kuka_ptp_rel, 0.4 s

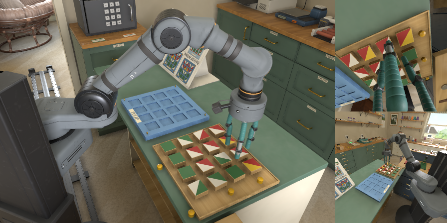R joints 67 3 41 79 -20 72 -68, 269 -549 66, 0 1 -100, -38 -93 -1, 59. Torso joints 733. Base. Camera -411 -568 671, 76 29 -58, 36 -93 0

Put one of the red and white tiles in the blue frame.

PTP_REL {A1 -1.29, A2 -0.05, A3 3.07, A4 -2.41, A5 -0.23, A6 -0.62, A7 3.71}
